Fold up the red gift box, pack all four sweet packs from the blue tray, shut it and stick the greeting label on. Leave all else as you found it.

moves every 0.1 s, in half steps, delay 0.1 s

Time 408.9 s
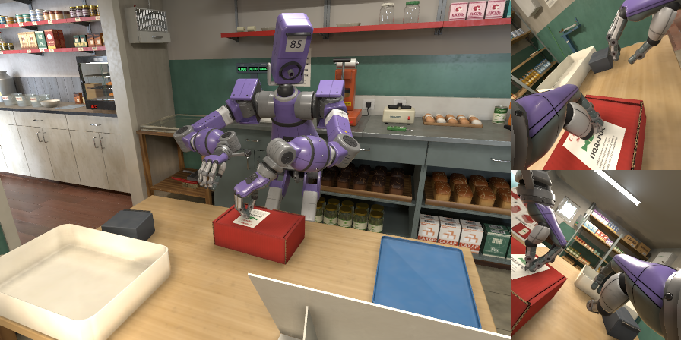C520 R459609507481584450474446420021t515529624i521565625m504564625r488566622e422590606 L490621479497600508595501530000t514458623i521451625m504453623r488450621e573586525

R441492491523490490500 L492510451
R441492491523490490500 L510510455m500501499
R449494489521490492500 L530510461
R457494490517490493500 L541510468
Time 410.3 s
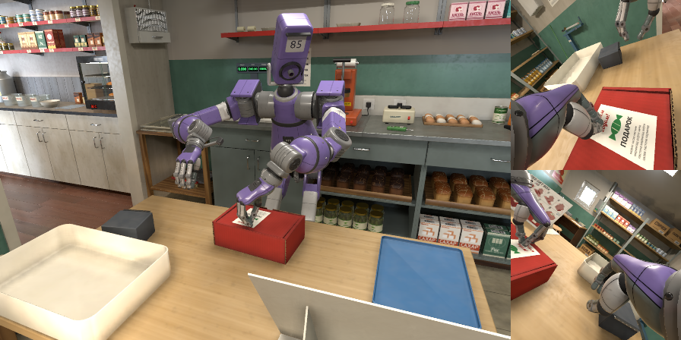C520 R444607505492594466480465408021t515529624i521565625m504564625r488566622e417580610 L494621468497600508595501530000t514458623i522449626m504452624r487449621e568581524

hold
Rt500498500i500503500m500503500r500502500 L504488498t500499500i500502500
Rt500492500i500508500m500509500r500508500 L508462499t500506501i500494501m499491502r499493501
Rt500487500i500513500m500514500r500511500 L520438496500498500500t500521502i502479502m499481502r499481502
Rt500483500i500516500m500516500r500515500 L539438493498496500500t500532501i500470500m500472501r500471501e541474490
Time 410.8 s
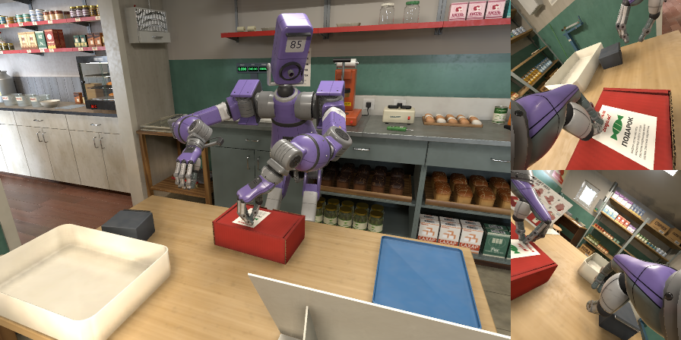C520 R444608505492594466480466408031t515524624i521570625m504570625r488571622e417580610 L496616468497600508595500530000t514462624i522446627m504446625r487445622e570578523

Rt500487500i500513500m500512500r500513500 L563454490498492500500t500527500i499475499m501473500r501478499
Rt500492500 L584472486498490498500i498483498m501482499
L594482484498490498500r500492499
L594480484496488498500t501501500i500497499
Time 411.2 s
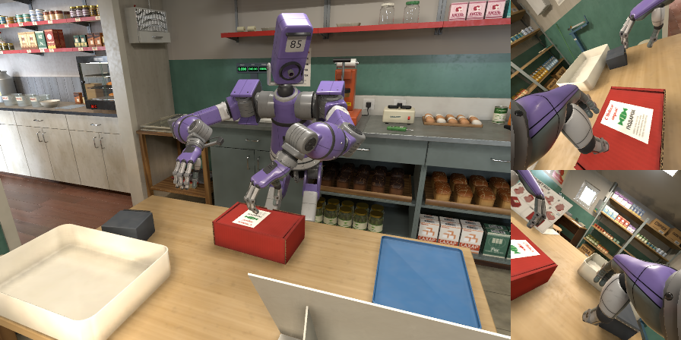C520 R444607505492594466480466408061t515509625i521585625m504585625r488585622e417579610 L511607465498600506593500536060t514492624i521416626m504416625r487419622e585577522

L594482484498488498500r500496500
L594482484498490498500
L596482483498488498500
L594482484496488498500e563488514
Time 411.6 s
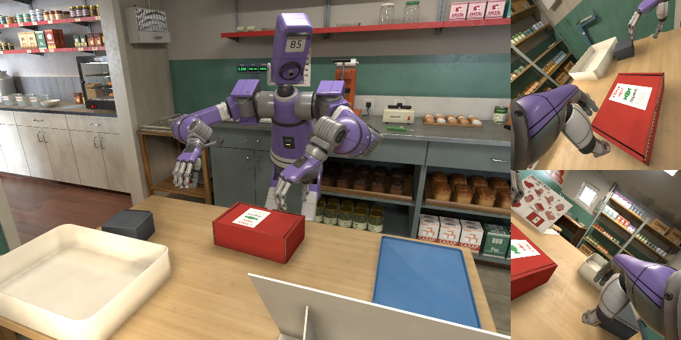C520 R444607505492594466480466408062t515508625i521585625m504585625r488586622e417579610 L531603462499600503590500544062t515492624i521415626m504415625r487414622e599577524

L594480484496488500500e563486516
L592482484498490500500
L582486485498492498500
R500500500 L563488488498492498500
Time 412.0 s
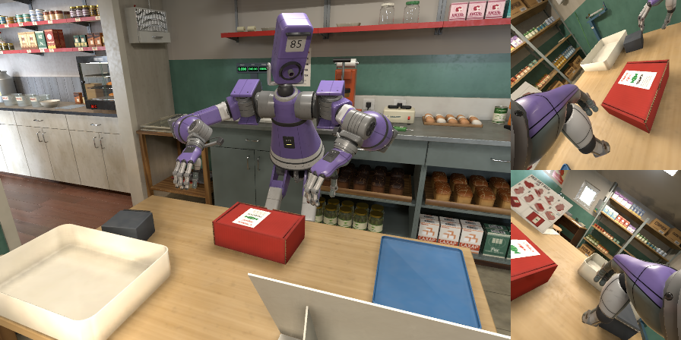C520 R444608505492594466480466408062t515508625i521585625m504585625r488586622e417579610 L551599458499600501586500551062t515492624i521415626m504415625r487414622e611574528

L535492495
hold
hold
hold
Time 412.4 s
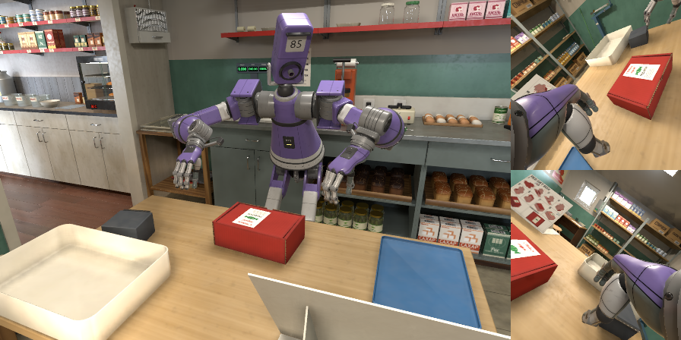C520 R444607505492594466480466408062t515508625i521585625m504585625r488586622e417579610 L558597457500600500584500554062t515492624i521415626m504415625r487414622e613574528

hold
hold
R500500502
hold
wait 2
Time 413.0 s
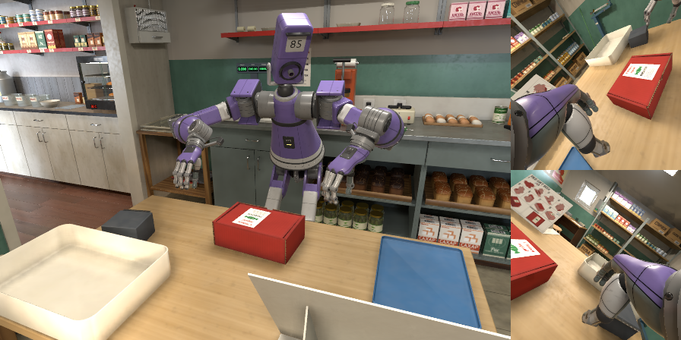C520 R444607505492594466480466408062t515508625i521585625m504585625r488586622e417579611 L558597457500600500584500554062t515492624i521415626m504415625r487414622e613574528

hold
hold
hold
hold
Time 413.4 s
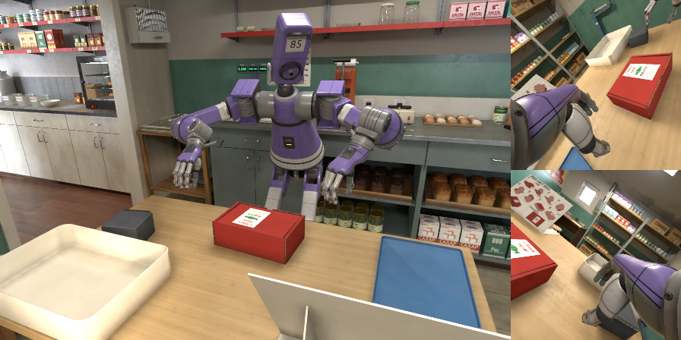C520 R444608505492594466480466408062t515508625i521585625m504585625r488586622e417579611 L558597457500600500584500554062t515492624i521415626m504415625r487414622e613574528

hold
hold
hold
hold
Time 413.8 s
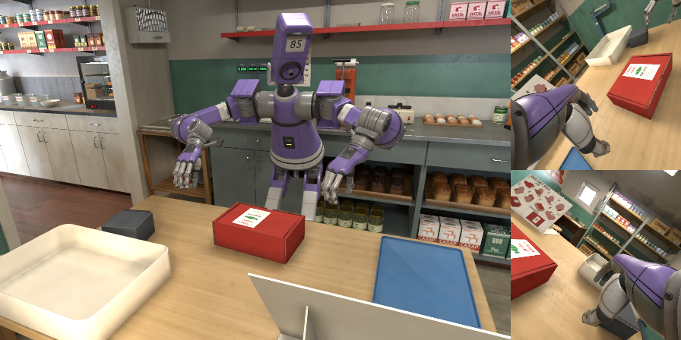C520 R444608505492594466480466408062t515508625i521585625m504585625r488586622e417579611 L558597457500600500584500554062t515492624i521415626m504415625r487414622e613574528

done
